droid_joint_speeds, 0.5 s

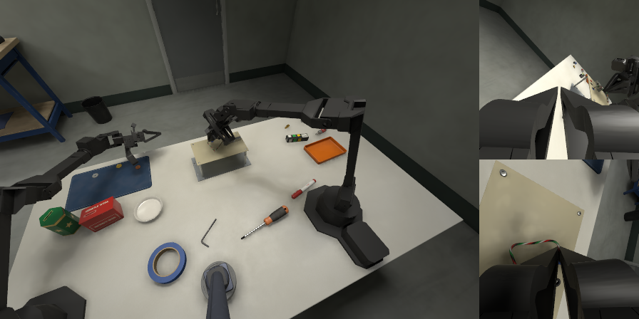R joints 38 19 87 6 46 102, 472 -123 133, 33 36 -88, 84 32 44, 0. L joints 20 53 56 85 60 118, 609 79 114, 11 -96 -24, -72 -25 65, 3. Camera -88 -29 664, 60 -24 -77, -37 -93 0

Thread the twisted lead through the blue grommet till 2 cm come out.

[-0.11, 0.11, -0.16, 0.32, 0.24, -0.33, 1.00, 0.00, 0.00, 0.00, 0.00, 0.00, 0.00, 0.95]
